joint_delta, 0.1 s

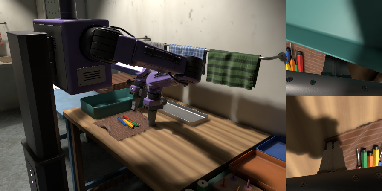R joints 71 30 76 100 -78 -86 8, 394 -73 16, -14 0 -99, -99 0 14, 2. L joints 59 33 95 87 -67 -106 -3, 437 125 24, -30 0 -95, 95 -1 -30, 3. Torso joints 822. Base. Camera -330 -939 536, 58 75 -32, 79 -62 -1

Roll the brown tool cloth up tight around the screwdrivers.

R500501500499500500498502 L500500500500501500500501 B500500500
